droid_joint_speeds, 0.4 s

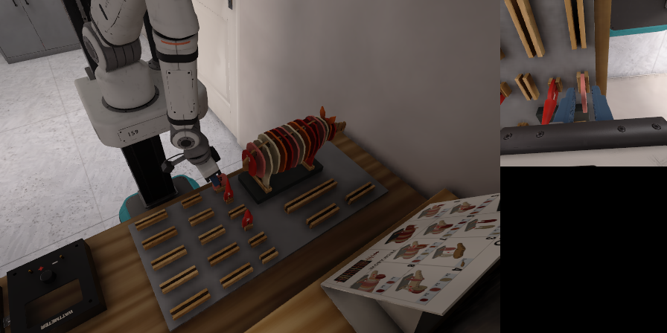R joints -10 44 143 123 18 -23, 350 111 835, 0 26 -97, -100 2 1, 24. Torso joints 591. Base. Camera 853 -107 1495, -55 38 -74, 55 84 3

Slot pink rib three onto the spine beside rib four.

[-0.01, 0.03, -0.01, 0.04, 0.01, -0.03, 0.78, 0.000, 0.000, 0.000, 0.000]
